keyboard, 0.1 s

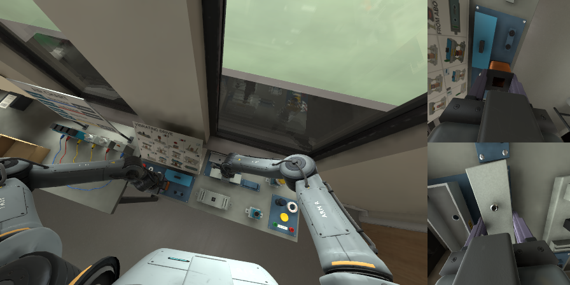R 76 940 133, 0 100 0, -25 0 -97, 58. L -279 805 66, 0 100 0, -24 0 -97, 49. Base. Head 8 69. Camera 966, 0 93 36, 100 0 0

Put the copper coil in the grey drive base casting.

R> x10 L> d24 r1 s5 x10
